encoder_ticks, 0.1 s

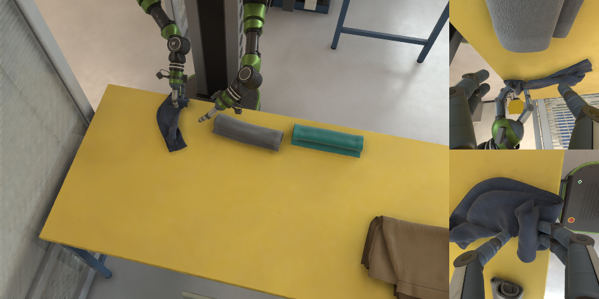R joints -48 -19 94 -57 -44 -104, 366 -40 833, 28 2 -96, -96 -6 -28, 42, tips 0 -30 146, 12 29 147, -12 29 147. L joints 9 -15 93 60 -53 144, 408 108 876, -3 -62 -78, 97 -21 13, 106, tips 0 62 145, 12 -61 147, -12 -61 147. Torso joints 778. Base. Camera 1323 444 2328, -45 -14 -88, -24 97 -3
1503,1828,3118,1401,1551,866,42,0,-30,146,12,29,147,-12,29,147,2146,1879,3109,2727,1440,3687,106,0,62,145,12,-61,147,-12,-61,147,778,0,0,2048

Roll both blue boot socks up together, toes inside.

1484,1813,3123,1372,1547,902,43,0,-31,146,12,30,147,-12,30,147,2146,1879,3109,2727,1440,3687,106,0,63,145,12,-61,147,-12,-61,147,778,0,0,2048
